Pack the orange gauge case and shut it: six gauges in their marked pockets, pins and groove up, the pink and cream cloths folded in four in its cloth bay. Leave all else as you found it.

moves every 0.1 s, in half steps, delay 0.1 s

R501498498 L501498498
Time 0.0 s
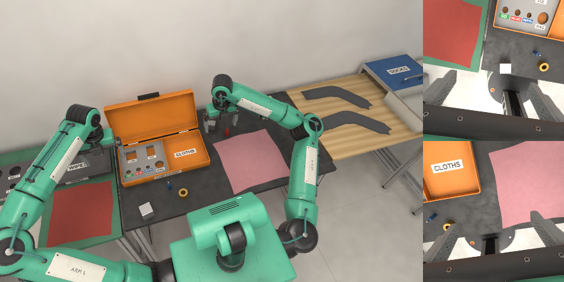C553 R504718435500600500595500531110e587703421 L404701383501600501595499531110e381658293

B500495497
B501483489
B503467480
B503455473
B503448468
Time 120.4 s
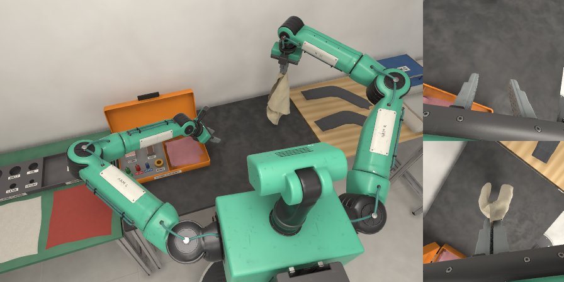C553 R571687486510598518589500454002e634646414 L501740441559574533549500413046e400675365

hold
hold
hold
hold
hold
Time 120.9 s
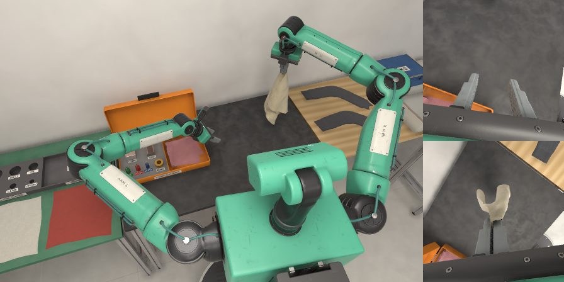C553 R571687486510598518589500454002e634646414 L501740441559574533549500413046e400675365

hold
hold
hold
hold
hold
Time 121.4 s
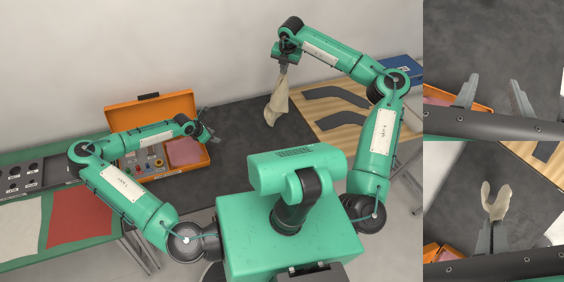C553 R571687486510598518589500454002e634646414 L501740441559574533549500413046e400675365

hold
hold
hold
hold
hold
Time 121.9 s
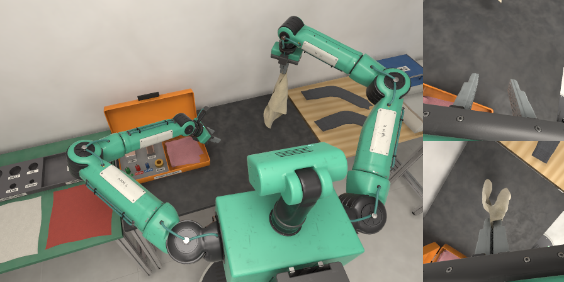C553 R571687486510598518589500454002e634646414 L501740441559574533549500413046e400675365

hold
hold
hold
hold
hold
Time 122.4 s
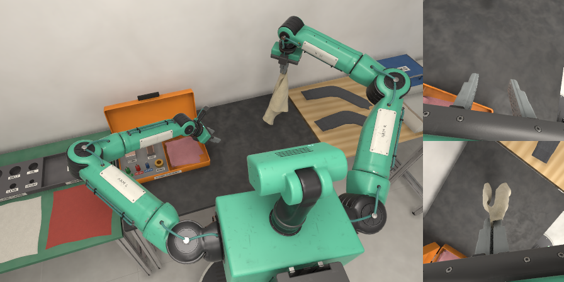C553 R571687486510598518589500454002e634646414 L501740441559574533549500413046e400675365

hold
hold
hold
hold
hold
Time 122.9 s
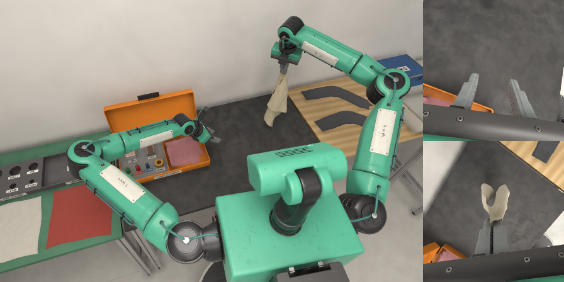C553 R571687486510598518589500454002e634646414 L501740441559574533549500413046e400675365

hold
hold
hold
hold
hold
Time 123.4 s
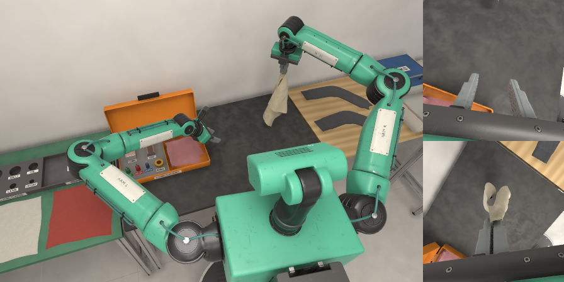C553 R571687486510598518589500454002e634646414 L501740441559574533549500413046e400675365

hold
hold
hold
hold
hold
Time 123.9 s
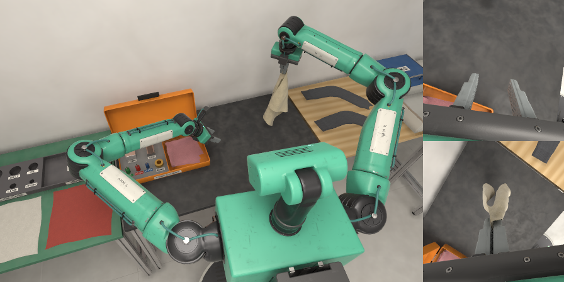C553 R571687486510598518589500454002e634646414 L501740441559574533549500413046e400675365

hold
hold
hold
hold
hold
hold
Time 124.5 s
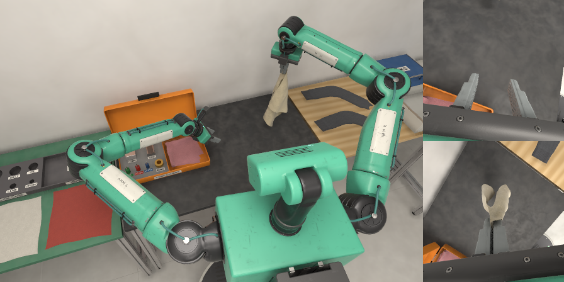C553 R571687486510598518589500454002e634646414 L501740441559574533549500413046e400675365

hold
hold
hold
hold
hold
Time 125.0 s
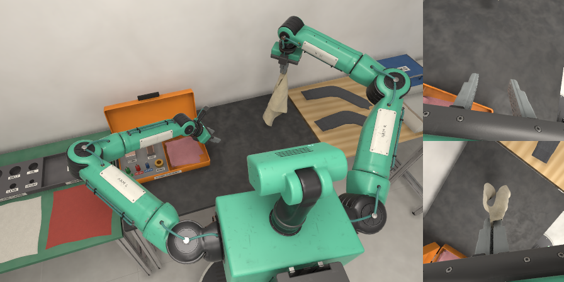C553 R571687486510598518589500454002e634646414 L501740441559574533549500413046e400675365

hold
R501518496500478500500 L488502496494504515500
R499540494500454500500 L475504494486508529500
R499550494500446503500 L472502494482510534500
R495550494500446503500 L470502493484512535500e531464528
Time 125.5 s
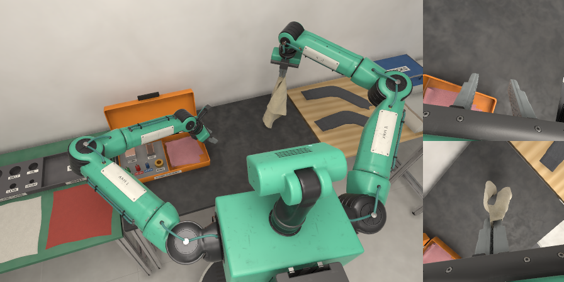C553 R571696486503598521599500485002e639651414 L495742440544587521543500410046e403671368

R486550489500452500500 L470502493485510534500e533462527
R473550483500464500500 L472502494486508529500
R461550479500476500500 L481500496491506518500
R451552476500484500500
R445550474500486500500e472514517
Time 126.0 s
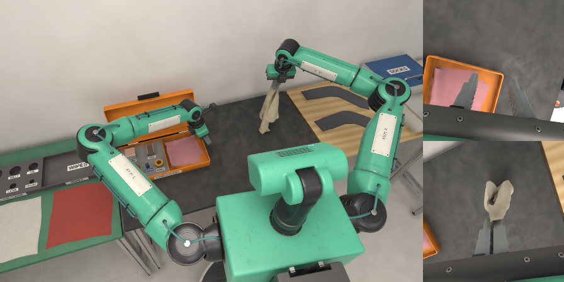C553 R563709482498598521599500510002e640658417 L491742440529595512538500407046e408665372

R443550473500486500500
R445550474500486500500
R446550475500488503500
R445548477502494501500
R445548477
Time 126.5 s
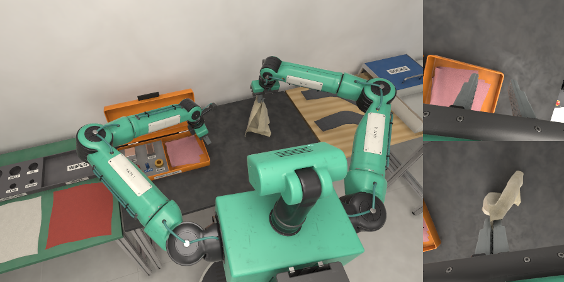C553 R547724476496598521598500521002e632662421 L491742440529595512538500407046e408665372

R443548475
R443548475502500501500
R451550471e460514513
R462554464e470516510
R484554451502498501500
